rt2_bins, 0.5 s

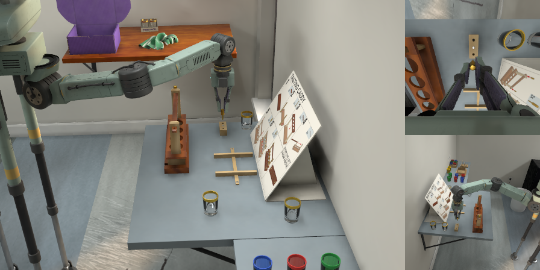R 848 90 121, 0 0 -100, 100 -1 0, 11. Base. Camera 746 -1567 942, 1 87 -49, 100 -3 -2

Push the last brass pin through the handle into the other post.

0 89 64 165 128 128 128 241 128 128 128
